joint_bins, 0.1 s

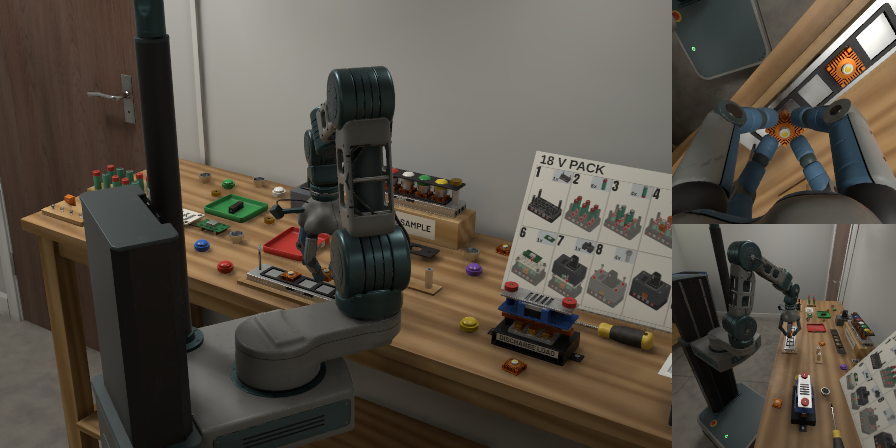R joints 2 -79 6 124 0 50 49, 290 293 75, 0 -1 -100, 88 48 -1, 27, tips 0 -22 157, 23 0 157, 0 24 157, -23 0 157. Torso joints 587. Base. Camera -407 -1153 875, 41 82 -40, 89 -45 0

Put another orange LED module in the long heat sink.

127 128 131 129 128 124 128 19 128 128 128 128 128 128 128 128 128 128 128 128 128 128 128 128
